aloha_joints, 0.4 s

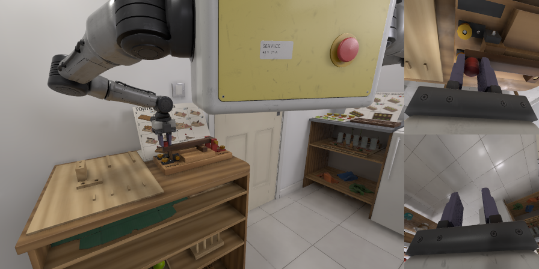R joints 77 79 -81 125 -94 88 140, 390 -381 277, 1 0 -100, 100 -6 1, 35. L joints 74 49 -101 109 72 -72 -96, 461 238 120, 0 0 -100, 35 -94 0, 25. Torso joints 472. Base. Camera -349 197 367, 95 -15 -26, -16 -99 -2
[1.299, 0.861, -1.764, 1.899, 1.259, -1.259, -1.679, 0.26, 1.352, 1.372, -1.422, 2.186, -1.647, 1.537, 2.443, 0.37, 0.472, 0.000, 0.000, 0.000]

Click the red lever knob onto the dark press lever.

[1.306, 0.864, -1.757, 1.901, 1.274, -1.267, -1.684, 0.00, 1.353, 1.372, -1.421, 2.186, -1.646, 1.538, 2.443, 0.37, 0.472, 0.000, 0.000, 0.000]
